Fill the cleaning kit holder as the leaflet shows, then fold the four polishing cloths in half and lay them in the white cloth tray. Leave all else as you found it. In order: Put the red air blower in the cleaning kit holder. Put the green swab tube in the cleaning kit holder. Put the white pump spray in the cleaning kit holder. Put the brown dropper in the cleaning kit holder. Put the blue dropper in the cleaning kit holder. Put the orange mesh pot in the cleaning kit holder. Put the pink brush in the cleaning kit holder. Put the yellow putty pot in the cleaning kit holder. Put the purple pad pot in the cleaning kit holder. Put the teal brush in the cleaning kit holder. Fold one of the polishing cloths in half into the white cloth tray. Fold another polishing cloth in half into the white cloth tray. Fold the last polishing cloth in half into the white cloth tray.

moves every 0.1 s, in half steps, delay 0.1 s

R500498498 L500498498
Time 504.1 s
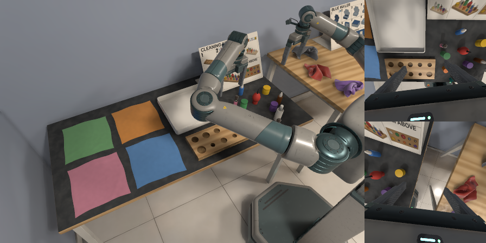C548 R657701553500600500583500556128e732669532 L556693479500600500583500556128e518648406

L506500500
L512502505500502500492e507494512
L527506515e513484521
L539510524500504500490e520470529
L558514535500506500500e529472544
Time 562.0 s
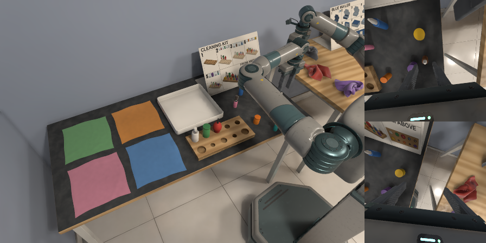C548 R657701553500600500583500556128e731669532 L639722509500600500590500543049e571659458

L500580498
L500570498
L500560498
L500546496
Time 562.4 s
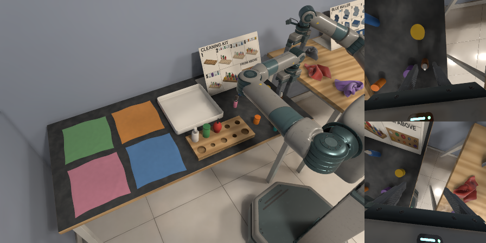C548 R657701553500600500583500556128e731669532 L639735509500600500590500543049e571667458

L500532496
hold
L500508498
hold
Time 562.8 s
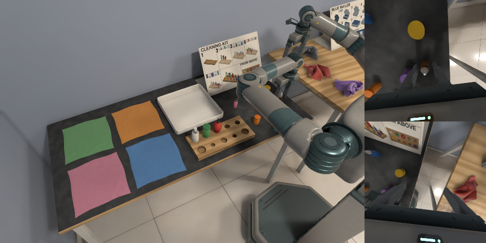C548 R657701553500600500583500556128e732669532 L639741509500600500590500543049e571670458

hold
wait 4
L498496496
hold
hold
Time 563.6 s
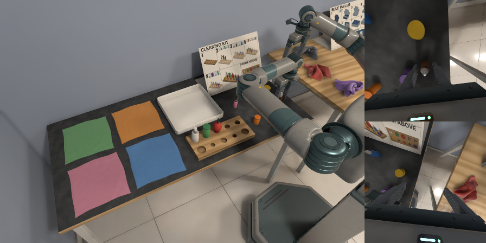C548 R657701553500600500583500556128e732669532 L639741509500600500590500543049e571671458

hold
L500498496500500500496
hold
L500498496500500500496
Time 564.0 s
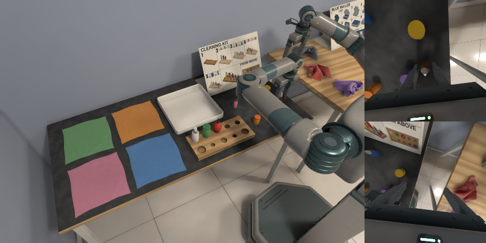C548 R657701553500600500583500556128e732669532 L639741509500600500590500543045e571671458

hold
L500498498500500500496
hold
L500498498500500500496
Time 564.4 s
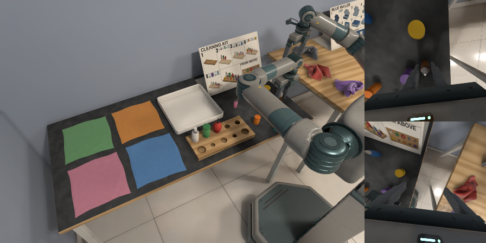C548 R657701553500600500583500556128e731669532 L639741509500600500590500543037e571671458

hold
L498498498502500500496
hold
L498498498500500500496
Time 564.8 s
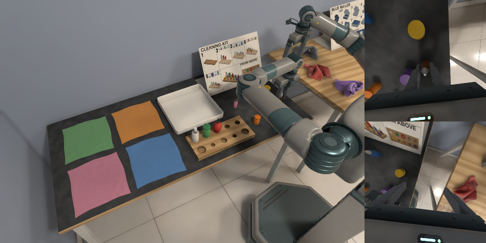C548 R657701553500600500583500556128e731669532 L639741509500600500590500543029e571671458

L500498496500500500500
L500498496500500500496
hold
hold
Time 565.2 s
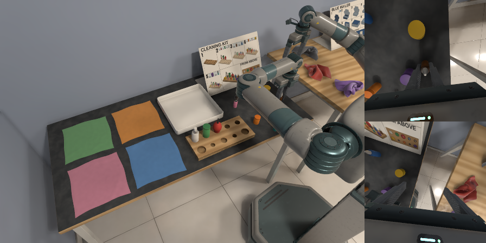C548 R657701553500600500583500556128e731669532 L639741509500600500590500543027e571671458

hold
L500486498
L500472498
L500448498
L500430496
L500416498
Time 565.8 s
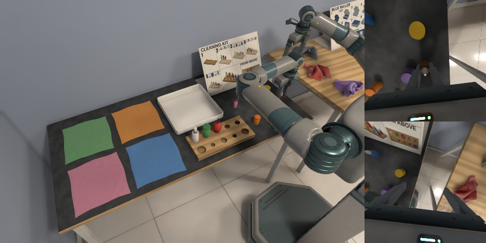C548 R657701553500600500583500556128e731669532 L639738509500600500590500543027e571669458

L498412496
L496424494
L489440491
L479464485
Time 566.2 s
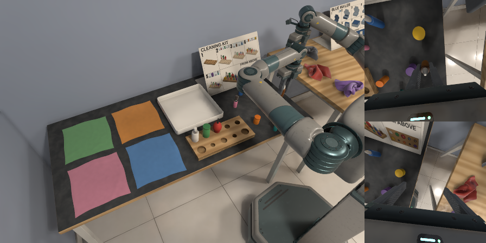C548 R657701553500600500583500556128e732669532 L639725509500600500590500543027e570661458

L467480478
L452492467
L440496459
L427498452
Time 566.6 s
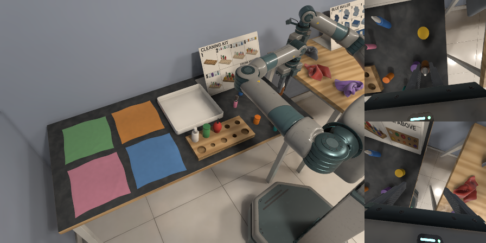C548 R657701553500600500583500556128e731669532 L633721506500600500590500543027e563658454

L417498447
L409498441
L402498435
L396498432
